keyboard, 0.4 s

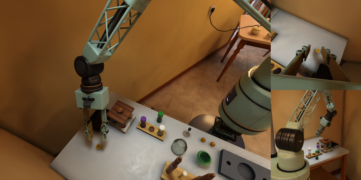R -198 635 251, -3 87 -49, -99 5 14, 54. Camera 771, -2 76 64, 100 2 0

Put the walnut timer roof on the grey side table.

> d27 r24 w34 k16 e16 j1
